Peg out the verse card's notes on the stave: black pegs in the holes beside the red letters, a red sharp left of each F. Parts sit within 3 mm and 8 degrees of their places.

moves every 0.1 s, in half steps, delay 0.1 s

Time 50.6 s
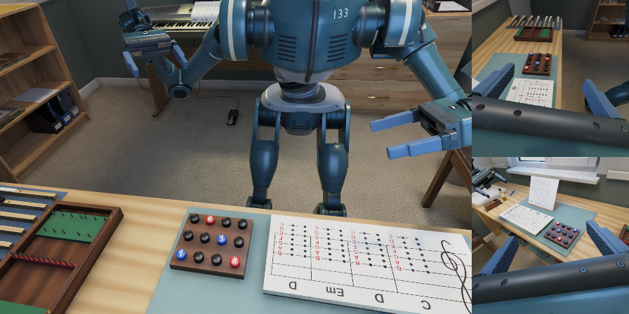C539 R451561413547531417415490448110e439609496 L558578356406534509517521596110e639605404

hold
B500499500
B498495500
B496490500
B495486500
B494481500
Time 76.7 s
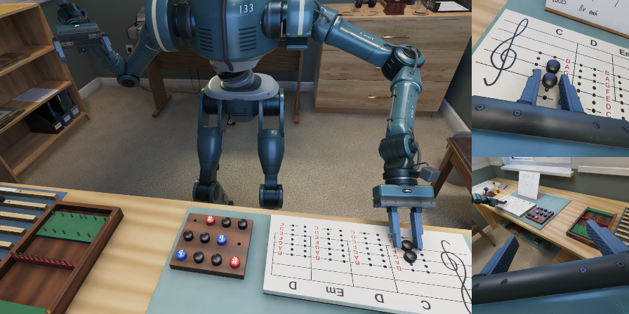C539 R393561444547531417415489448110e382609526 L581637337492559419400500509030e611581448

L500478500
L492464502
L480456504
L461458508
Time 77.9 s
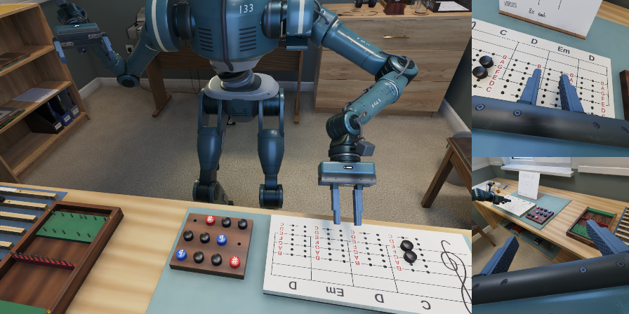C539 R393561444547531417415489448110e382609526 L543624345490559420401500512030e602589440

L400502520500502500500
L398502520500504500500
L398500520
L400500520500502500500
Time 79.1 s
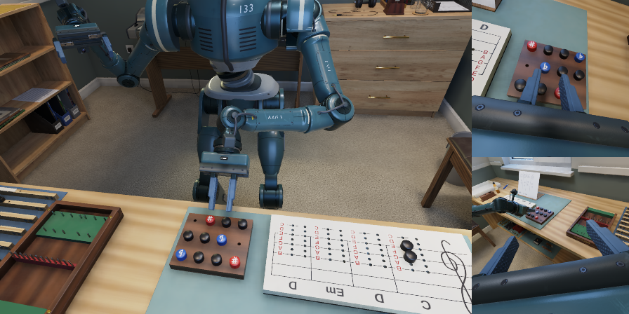C539 R393561444547531417415489448110e382609526 L477626358486559421401500517030e555604423

L484526503
L498516500
hold
hold
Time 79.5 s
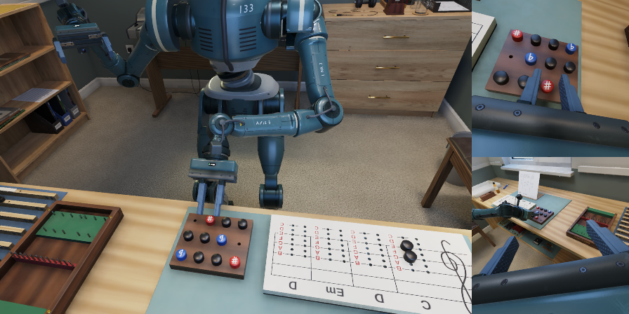C539 R393561444547531417415489448110e382609526 L474630359486559421402500518030e553605424

hold
L500506500
L500514500
L500518500
L500520500
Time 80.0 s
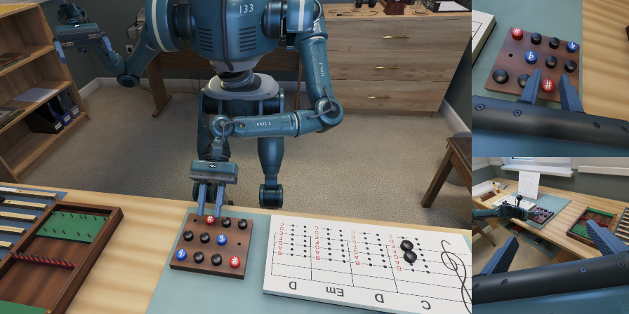C539 R393561444547531417415489448110e382609526 L474632358486559421402500518030e553606424

L500518500
L500514500
L500510500
L500506500
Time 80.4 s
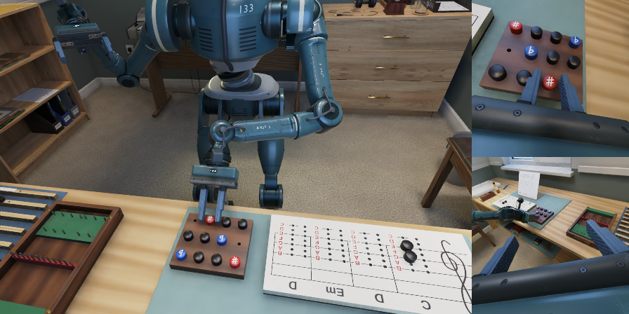C539 R393561444547531417415489448110e382609526 L474636358486559421402500518030e553607425

hold
hold
L500500502500500500470
hold
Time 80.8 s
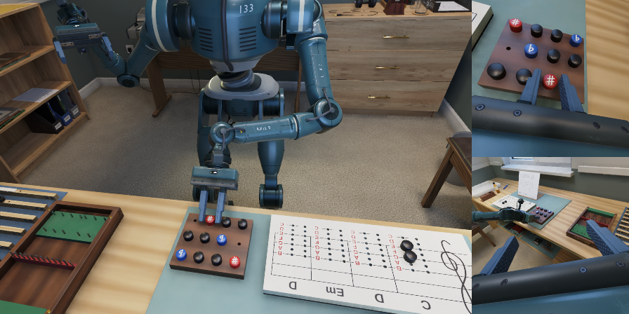C539 R393561444547531417415489448110e382609526 L474636359486559421402500518029e553607425

L500500500
hold
L500498500
L500488500
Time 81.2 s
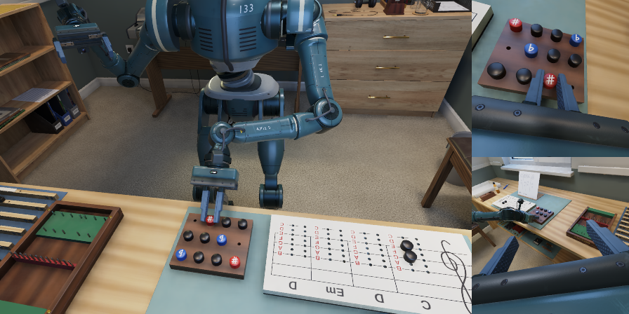C539 R393561444547531417415489448110e382609526 L474636359486559421402500518021e553607425

L500476500
L502468500e501496496
L507462496
L521460494
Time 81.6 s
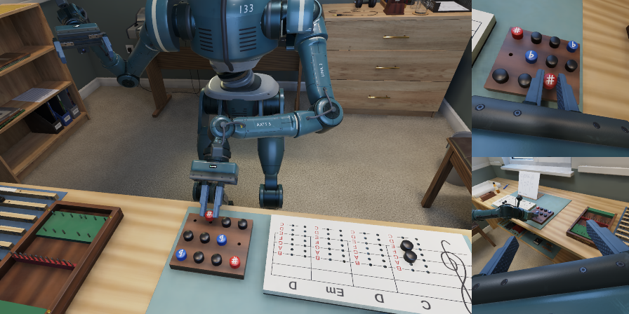C539 R393561444547531417415490448110e382609526 L475630359486559421402500518021e554606424

L541460490
L562470485
L582480480
L593492477
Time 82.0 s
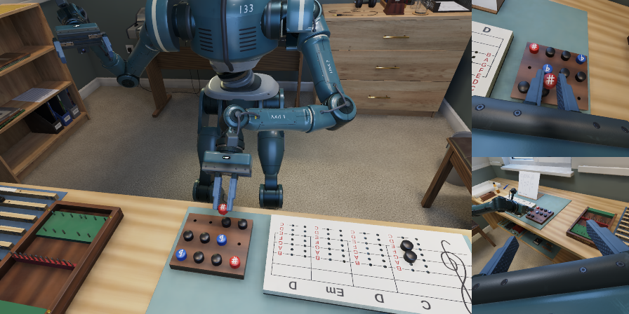C539 R393561444547531417415489448110e382609526 L488623355485559421402500518021e566602424

L601498476
L603500475
L605500475
L605500475
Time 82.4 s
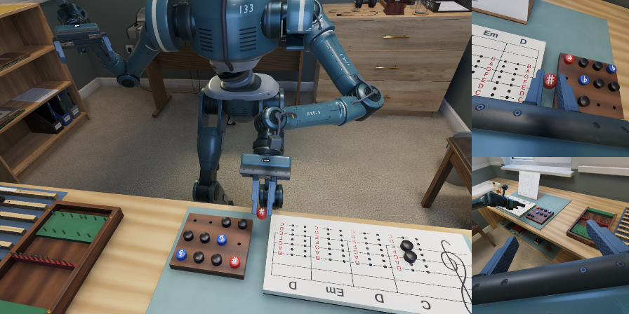C539 R393561444547531417415490448110e382609526 L511622350485559421402500518021e584597429

L603500475
L603500475
L603500475
L605500475
